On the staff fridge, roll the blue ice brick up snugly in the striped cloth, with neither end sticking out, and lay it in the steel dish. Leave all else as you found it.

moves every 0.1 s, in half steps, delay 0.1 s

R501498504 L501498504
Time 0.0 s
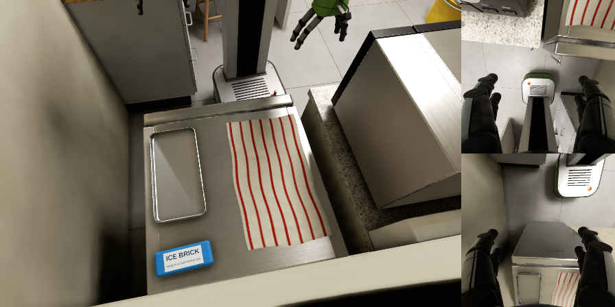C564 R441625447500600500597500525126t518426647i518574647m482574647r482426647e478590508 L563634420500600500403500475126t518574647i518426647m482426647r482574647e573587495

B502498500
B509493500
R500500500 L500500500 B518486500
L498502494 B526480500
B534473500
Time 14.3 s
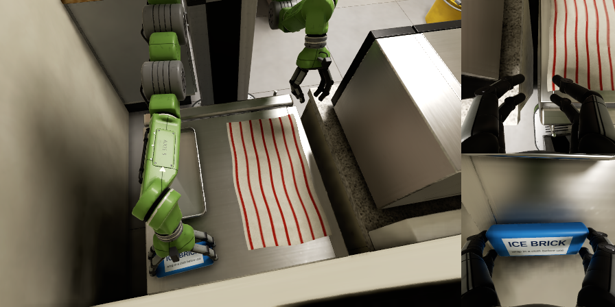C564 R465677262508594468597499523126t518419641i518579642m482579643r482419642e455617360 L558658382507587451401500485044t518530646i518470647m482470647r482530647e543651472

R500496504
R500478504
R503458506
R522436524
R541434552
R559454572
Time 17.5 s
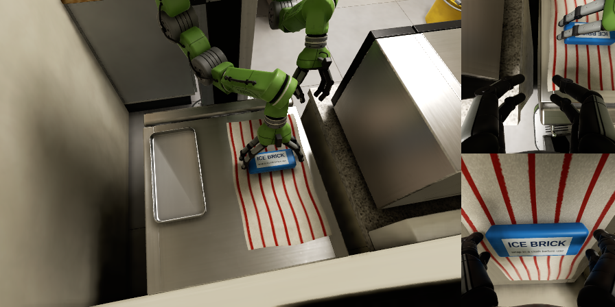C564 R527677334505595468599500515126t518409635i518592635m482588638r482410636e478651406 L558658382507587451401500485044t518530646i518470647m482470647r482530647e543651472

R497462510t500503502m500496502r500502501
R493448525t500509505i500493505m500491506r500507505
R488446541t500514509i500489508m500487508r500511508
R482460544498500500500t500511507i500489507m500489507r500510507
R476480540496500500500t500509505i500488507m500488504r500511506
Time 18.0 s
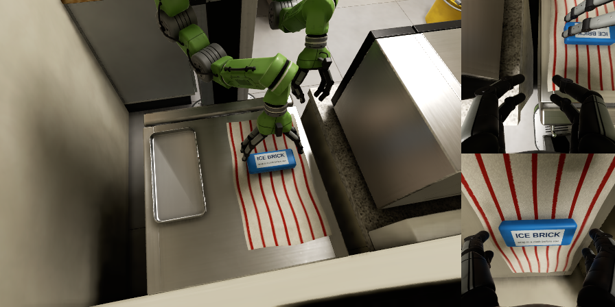C564 R526667338506594467599499515126t518418642i518585640m482582642r482416640e478648408 L558658382507587451401500485044t518530646i518470647m482470647r482530647e543651472

R472494535494500501500t500508502i500488504m500488502r500513504
R469500533494502501500i500489502m500489500r500512502
R469502533494502499500t500505500i500490501m500488500r500511501
R469502533494500499500t500504500i500489500m500488500r500511500
R469502533494500499500t500505500i500488500m500488500r500512500
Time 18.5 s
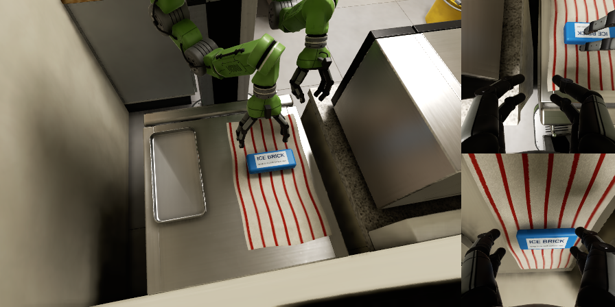C564 R519665348506592462599499515121t518431647i518567647m482563646r482434647e471651417 L558658382507587451401500485044t518530646i518470647m482470647r482530647e543651472

R471502533494500499500t500509500i500488500m500488500r500511500
R471502533494500499500t500510500i500488500m500488500r500512500
R469502533494500499500t500510500i500488500m500488500r500512500
R469502533494500501500t500509500i500488500m500488500r500512500
R471502533494500501500t500509500i500488500m500488500r500512500
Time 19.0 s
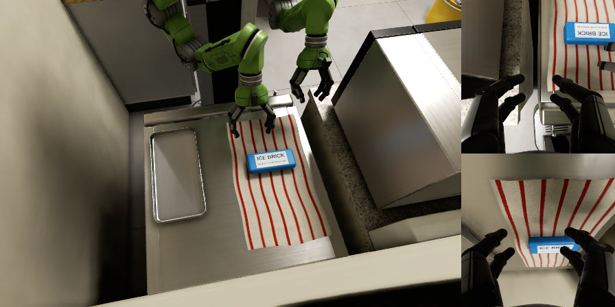C564 R511665356508590456599499515090t518443647i518549647m482545646r482451647e463656426 L558658382507587451401500485044t518530646i518470647m482470647r482530647e543651472

R471504533494500499500t500509500i500488500m500489500r500512500
R471506533494500499500t500510500i500488500m500495500r500512500
R477508526496502500500t500510500i500495500m500495500r500505500
R484510517496502500500t500510500i500495500r500505500
R491508509498500500500t500512500i500497500m500498500r500502500
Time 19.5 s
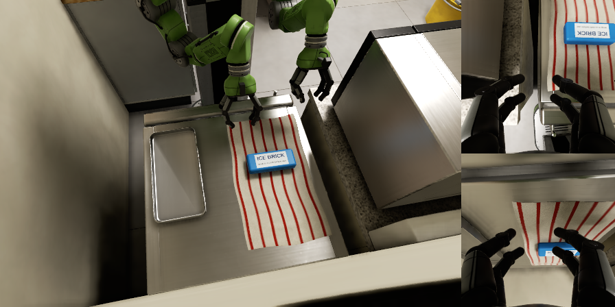C564 R504666364508587451599499515059t518458647i518533647m482532647r482468647e454660435 L558658382507587451401500485044t518530646i518470647m482470647r482530647e543651472

R495508508t500504500i500492499m500493499r500508499
R495508506t500514497i500476494m500478494r500523494
R496508504t500502500i500499500m500499500r500501500
R498506504t500501500i500506501m500506501r500494501
R498506504
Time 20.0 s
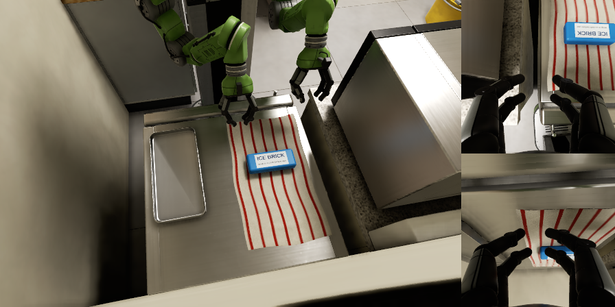C564 R502669366508587451599500515028t518473646i518518644m482518644r482482644e451661437 L558658382507587451401500485044t518530646i518470647m482470647r482530647e543651472

R498508504
R498508502 L498500500
R498508502 L485508492
R500506502r500499500 L467518485
R500508502 L446530475
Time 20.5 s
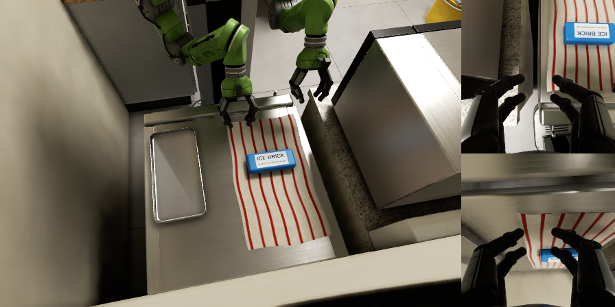C564 R502671366508587451599499515044t518470646i518530646m482529646r482471646e450662438 L557658381507587451401500485044t518530646i518470647m482470647r482530647e544652472

R500508500 L433538467498502500500
R498508500 L435538469
R500506500 L446534475
R500508502 L463526484
R500508502 L479522492
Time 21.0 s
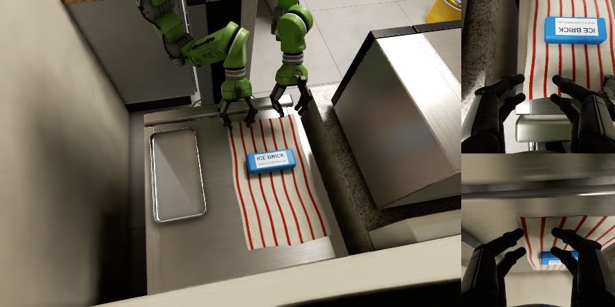C564 R502673366508587451599499515044t518470646i518530646m482529646r482470646e450663439 L542667373508586450401500485044t518530646i518470647m482470647r482530647e545656468

R500506502 L490520497
R500506502 L496520500
R500508502 L496520502500500500500
R500508502 L498520502
R500508502 L500520502
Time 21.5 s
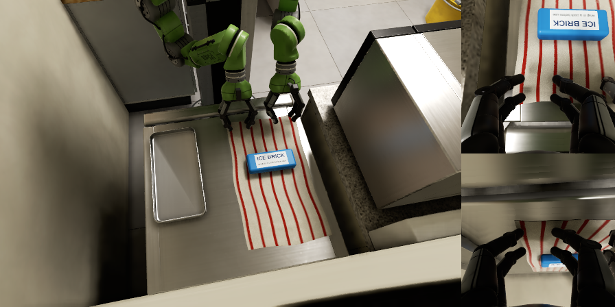C564 R502675366508587451599500515044t518470646i518530646m482529646r482470646e449664439 L539673372508586450401500485044t518530646i518470647m482470647r482530647e546658468

R498506500 L500516500
R498504500 L500510500
L500504502
R500502502
hold
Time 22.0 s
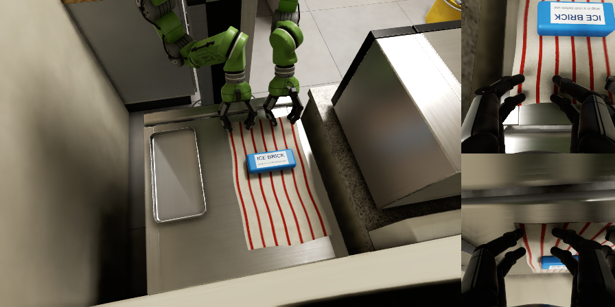C564 R502677366508587451599499515044t518470646i518530646m482529646r482470646e449665440 L539676372507586450401500485044t518530646i518470647m482470646r482530646e546659469

Rt500502500i500498500m500498500r500503500 Lt500498500i500503500m500502500r500498500
R502504502t500505500i500496500m500496500r500505500 L498504502t500495500i500505500m500504500r500496500
R504504502 L494504501
R506504503t500505500i500496500m500496500r500505500 L492506499t500495500i500505500m500504500r500496500
R508504503t500505500i500496500m500496500r500505500 L492504499t500495500i500505500m500504500r500496500
R508504501i500496500m500496500r500505500 L492504501i500505500m500504500r500496500
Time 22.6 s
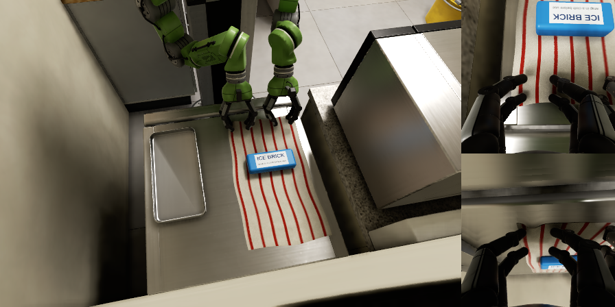C564 R502677366508587451599499515037t518474646i518527646m482525646r482475646e449665439 L538676372508586450401500485034t518525646i518475646m482472646r482526646e546659469

R508504501t500505500i500496500m500496500r500505500 L492504499t500496500i500505500m500504500r500496500
R506504503t500505500i500496500m500496500r500505500 L492504499t500496500i500505500m500504500r500496500
R508504503m500496500r500505500 L492504499t500496500i500505500m500504500r500497501
R508504501t501505500i500497500m500496500r500505500 L492504499t500496500i500505500m500504500r500497501
R508504501t501505500i500497501m500496500r500505500 L492504499t500496500i500505500m500504500r500497501
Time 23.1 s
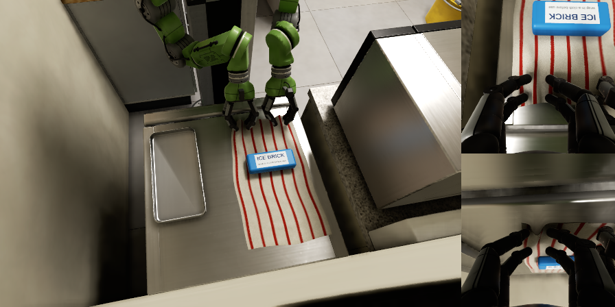C564 R504677367508587451599500515025t518480646i518520646m482520646r482482646e450665438 L536676371508586450401500485020t518518646i518482646m482475646r482520646e546659468

R508504503i500497501m500496500r500505500 L492504499t500496500i500505500m500504500r500497500
R508504503t500505500i500496500m500496500r500505500 L494504499t500496500i500505500m500504500r500496500
R506504501t500505500i500496500m500496500r500505500 L494504499t500496500i500505500
R504504500t500505500i500496500m500496500r500505500 L494504499t500496500i500505500m500504501r500497501
R504504500t501505500m500496500r500505500 Lt500496500i500505500r500497501
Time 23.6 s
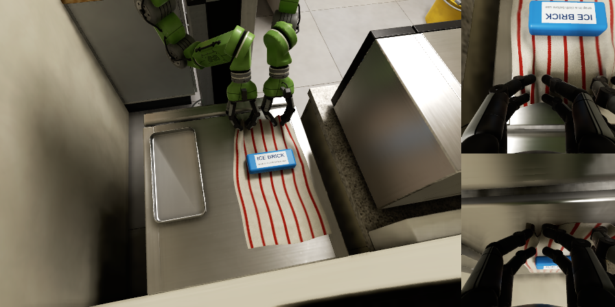C564 R506677367508587451599500515015t518485647i518515646m482515646r482488647e451664438 L535677371508586450401500485008t518513646i518489647m482479646r482514646e546659468

R504504500t501505500i500496500m500496500r500505500 L496504500t500496500i500505500m500504500r500497501
R502502498t501505500i500496500m500496500r500505500 L496504498t500496500i500505500m500505500r500495500
Rt500505500m500496500r500505500 Lt500496500i500505500m500506500r500495500
R500502498t500505500i500496500m500496500r500505500 L500502496t500495500i500506499m500505500r500495500
R500502498t500505500i500495500m500495500 Lt500494500i500506499m500505500r500495500
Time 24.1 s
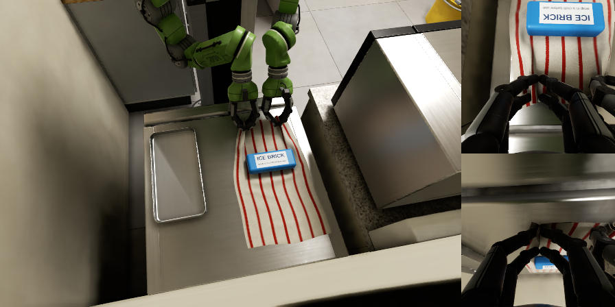C564 R507676366508587451599500515003t518492647i518511647m482509647r482495647e451664437 L534676371508586450401500485000t518508647i518494648m482483647r482508647e546659467

R500500496t500506500m500494500 L500502498t500493499m500505500r500495500
R500498496t500502499i500499499m500493499 L500498498m500505500r500495500
R500494496m500492499 L500494498m500506500r500495500
R500488496t500510495i500487495m500488494r500513494 L502488496m500506499r500495499
R500480496t500519491i500475488m500476486r500526485 L500480496m500508499
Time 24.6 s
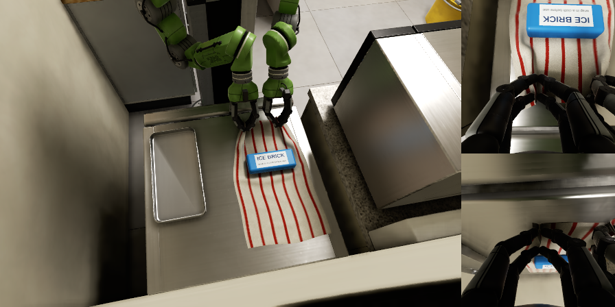C564 R507676366508587451599500515002t518494648i518512647m482508649r482495649e452664437 L534676370507586450401500485000t518505648i518493649m482488648r482505648e545659466

R501472494t500526485i500464479m500466476r500537475 L501472494
R501468492t500528483i500462476m500464474r500538472 L501468492t500493497i500511495m500508497r500491496
R501468492m500464474r500539471 L501468490t500482491i500526486m500522488r500476486
R501480494t501528482i500461475m500463474 L501480494t500472482i500540472m500537475r500461472
R500492498t501529481i500460474m500463473r500540470 L500492498t500465475i500548460m500546464r500453460
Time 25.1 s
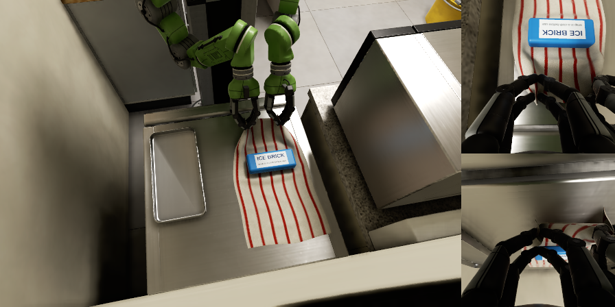C564 R507669364508587451599499515000t518495647i518511647m482506647r482496648e455661434 L534669368507586450401500485000t518505648i518494649m482489648r482505648e544657462

Ri500459473m500462472r500540469 Lt500466475i500548459
Rt500530480m500461471r500541468 L500498502
Ri500458472
Rt501531479i500458471m500460470r500542467
Rt501532479i500457470m500460469r500543466
Rt501532478i500456469m500459468r500543465 L500498504
Rt501533477i500456468m500458467r500544464
Ri500455467m500458466r500544463
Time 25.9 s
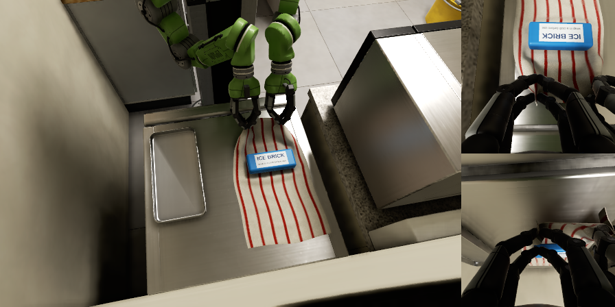C564 R507668363508587451599499515000t518495647i518511647m482505647r482496648e456661433 L535668367507586450401500485000t518503647i518494649m482489647r482505648e544656461

Rt501534476m500457465r500545462
Ri500454466r500546461
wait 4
R502486478 L502486478
R507472452 L507474450
R511466425 L511468425
R513468407 L513468405
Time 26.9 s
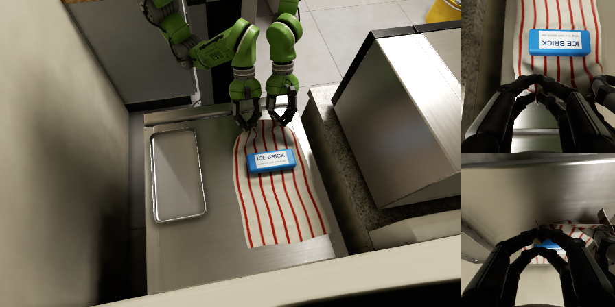C564 R508665358508587451599500515000t518495647i518511647m482506647r482497648e459659430 L535665363508586450401500485000t518503647i518494649m482489647r482505648e543655456

R514476397 L514474395
R514486395 L514486395
R514502401 L514502403
R511516413 L513516413
R509526429 L509526429
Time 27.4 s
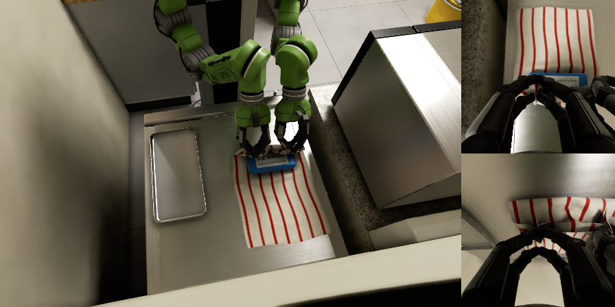C564 R512661332507587452599500515000t518495647i518511647m482506647r482497648e471653411 L539661336508587451401500485000t518503647i518494649m482489647r482505648e541648431

R507530446 L507530444
R506530460 L504530460
R505526472 L503528472
R503516486 L501518486
R500506496
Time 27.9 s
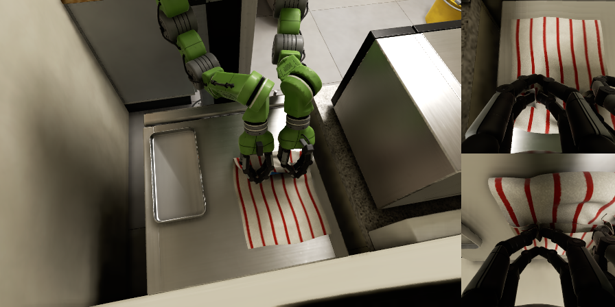C564 R514669317507587451599500515000t518495647i518511647m482506647r482497648e473654403 L541669321508587451401500485000t518503647i518494649m482489647r482505648e542648421

hold
Re493490509
L500506500
hold
hold
